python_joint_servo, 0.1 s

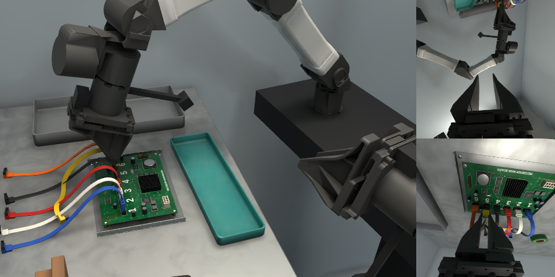R joints 6 43 62 56 96 14, 553 -252 53, 34 -7 -94, 15 99 -2, 13. L joints 17 4 146 -75 31 5, 374 45 189, 21 -97 13, 96 23 14, 30. Camera 705 410 548, -37 -74 -56, -90 43 3
right.servo_j([0.113, 0.755, 1.075, 0.969, 1.679, 0.242])
right.gripper.move(0.013)
left.servo_j([0.305, 0.071, 2.549, -1.311, 0.533, 0.088])
left.gripper.move(0.030)

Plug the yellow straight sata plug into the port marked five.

right.servo_j([0.111, 0.751, 1.113, 0.937, 1.678, 0.242])
right.gripper.move(0.008)
